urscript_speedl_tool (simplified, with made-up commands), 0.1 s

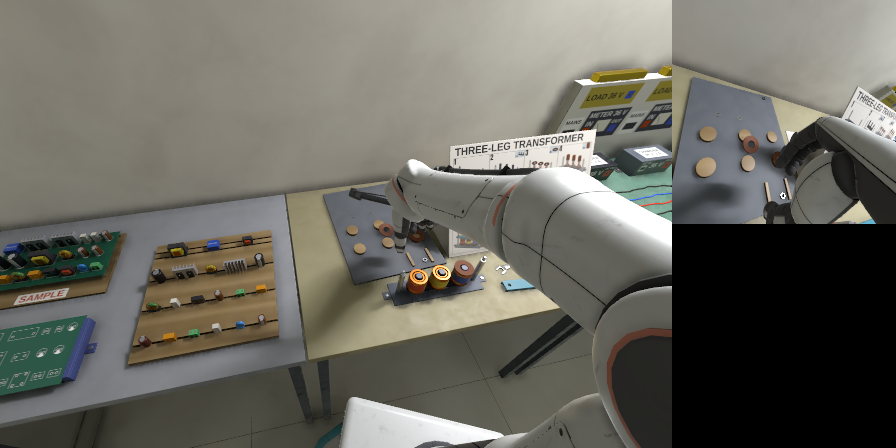R 177 587 509, 3 100 -2, 42 1 91, 52, tips 22 30 176, 33 104 178, 9 104 178, -14 57 94, -30 55 84. Base. Camera 711, 0 73 68, 100 0 0

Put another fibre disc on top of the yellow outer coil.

speedl(in_tool([0.048, 0.133, 0.031, 0.00, 0.01, 0.66]), a=5)
rq_move(156)
set_thumb([0.000, 0.000, 0.000])
set_index([0.000, 0.000, 0.000])
set_middle([0.000, 0.000, 0.000])
set_ring([0.000, 0.000, 0.000])
set_little([0.000, 0.000, 0.000])
set_base([0.000, 0.000, 0.00])
